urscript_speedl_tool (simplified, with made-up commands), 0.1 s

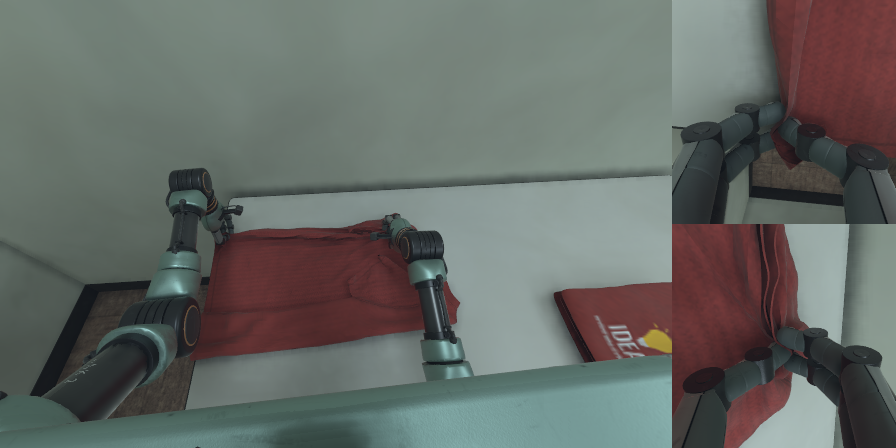R 157 651 446, -10 72 69, -3 -69 72, 0, tips 0 -3 141, 12 3 143, -12 6 144. L -330 675 437, 0 100 5, 10 5 -99, 0, tips 0 4 140, 12 -7 144, -12 -7 144. Base. Head -6 54. Camera 710, 0 81 58, 100 0 0

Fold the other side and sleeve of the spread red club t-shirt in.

right: speedl(in_tool([0.002, 0.001, 0.012, -0.50, 0.07, -0.07]), a=5)
right: rq_move(255)
right: set_thumb([0.000, 0.000, 0.000])
right: set_index([0.000, 0.000, 0.000])
right: set_middle([0.000, 0.000, 0.000])
left: speedl(in_tool([0.000, 0.000, 0.000, 0.00, 0.00, 0.00]), a=5)
left: rq_move(255)
left: set_thumb([0.000, 0.000, 0.000])
left: set_index([0.000, 0.000, 0.000])
left: set_middle([0.000, 0.000, 0.000])
set_base([0.000, 0.000, 0.00])
set_head([0.00, 0.00])
